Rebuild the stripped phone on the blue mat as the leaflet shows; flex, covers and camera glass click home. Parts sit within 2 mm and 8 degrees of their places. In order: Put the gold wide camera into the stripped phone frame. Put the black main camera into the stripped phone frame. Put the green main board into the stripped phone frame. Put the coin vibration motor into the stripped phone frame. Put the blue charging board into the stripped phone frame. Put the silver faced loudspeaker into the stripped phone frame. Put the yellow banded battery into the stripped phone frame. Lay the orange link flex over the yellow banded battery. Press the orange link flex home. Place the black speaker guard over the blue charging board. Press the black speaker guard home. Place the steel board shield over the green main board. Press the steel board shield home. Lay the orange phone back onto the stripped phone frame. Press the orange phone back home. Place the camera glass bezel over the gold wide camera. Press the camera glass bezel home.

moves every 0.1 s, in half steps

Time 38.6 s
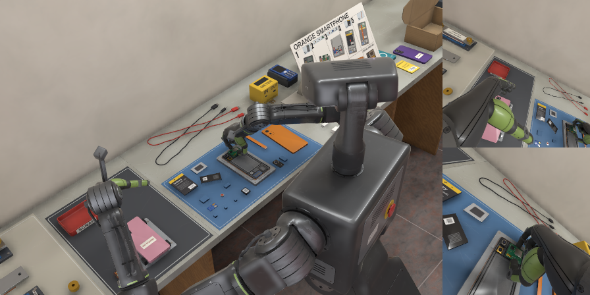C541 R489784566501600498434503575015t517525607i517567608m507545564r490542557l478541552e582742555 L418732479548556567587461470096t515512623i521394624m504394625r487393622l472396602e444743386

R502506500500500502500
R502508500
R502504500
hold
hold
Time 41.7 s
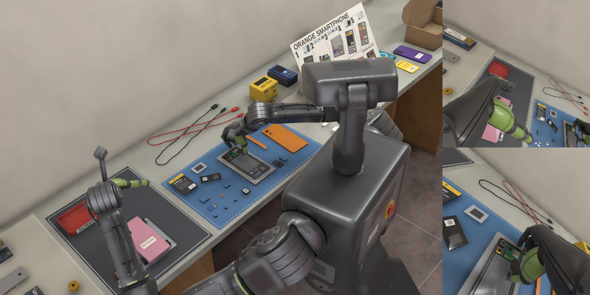C541 R489782565501600498434502575016t517525607i517569608m506544574r490540566l479539559e582741555 L418732479548556567587461470096t515512623i521394624m504394625r487393622l472396602e444743386

R495476470i500496500
R490476455t500501500
R486480437t500502500
R483486425t500499500i500499500
R480492417t500502499i500496499m500500498r500500498l500500498e451516486
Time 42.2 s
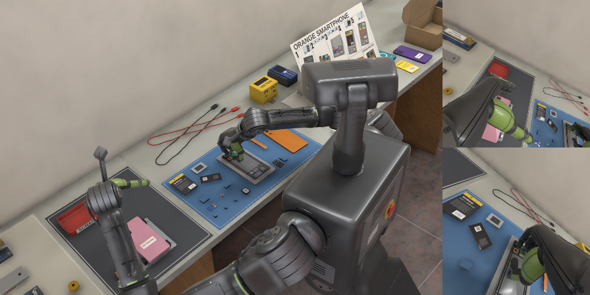C541 R486778552501600499434501575013t517527607i517566608m506544574r490540566l479539560e575744553 L418732479548556567587461470096t515512623i521394624m504394625r487393622l472396602e444743386

R480496413502500500500t500500499i500499500m499500500r500500499l500500499e446518483
R480500411t500503499i500497499m500500498r500500498l500500499e444522477
R480506413t500501500i499502500m500500501r500500501l500500501
R483512421
R486518431
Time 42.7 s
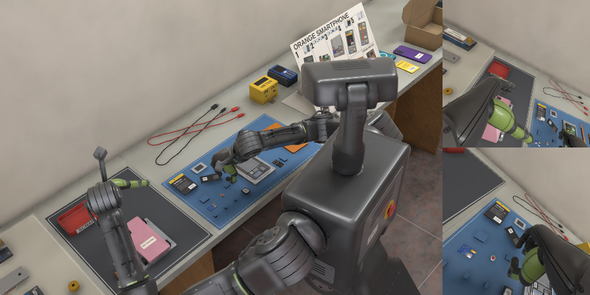C541 R480779529501600500434500575010t517529606i518565607m506543574r490540565l478539559e561750547 L418732479548556567587461470096t515512623i521394624m504394625r487393622l472396602e444743385

R489522447i500501500
R493526463
R496522478
R499516490
hold
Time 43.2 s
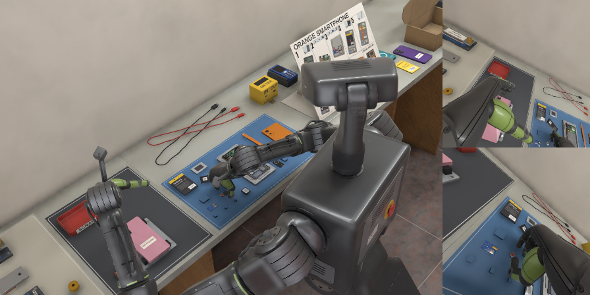C541 R477786520501600500434500575011t517529606i518566607m506543574r490540566l478539560e556754542 L418732479548556567587461470096t515512623i521394624m504394625r487393622l472396602e444743385

hold
R504498502502500500500
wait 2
R502498500
hold
R502502500
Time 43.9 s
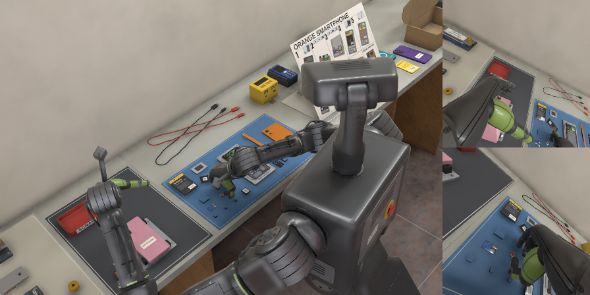C541 R477786520501600501434500575011t517529606i518566607m506543574r490540566l478539560e556755542 L418732479548556567587461470096t515512623i521394624m504394625r487393622l472396602e444743385

R502510500
R502514500498500500500
R502512500
R502508500
R502504500
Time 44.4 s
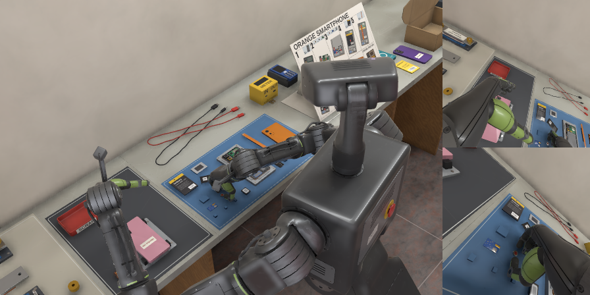C541 R477789520501600500434501575011t517529606i518566607m506543574r490540566l478539560e557756541 L418732479548556567587461470096t515512623i521394624m504394625r487393622l472396602e444743385

hold
hold
Rt500504500i500496500
hold
Rt500504500i500496500
Ri500495500
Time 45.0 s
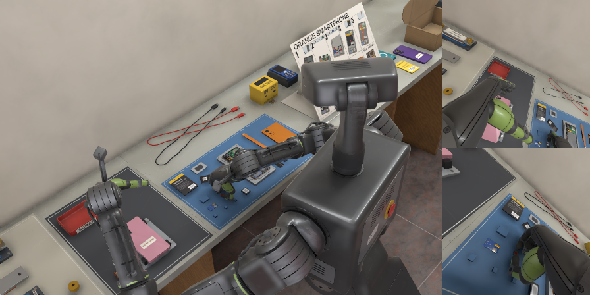C541 R477789520501600500434501575006t517532606i518562607m506543574r490540566l478539560e557756541 L418732479548556567587461470096t515512623i521394624m504394625r487393622l472396602e444743385

Rt500502500
R502500500i500495500
Rt501502500i501495500
Rt501503500i501495500
Rt500499500i500498500
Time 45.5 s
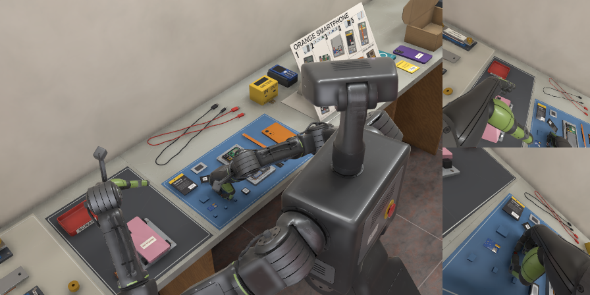C541 R477789520501600500434500575001t518534607i519556608m506543574r490540566l478539560e557756541 L418732479548556567587461470096t515512623i521394624m504394625r487393622l472396602e444743385

Rt500501499i500498499m500500499
Rt500503498i500497498m500500497r500500497l501500497
R502496500
R504492500t501505498i501496498m500500497r500500497
R502486500m500500497r500500497l501500497
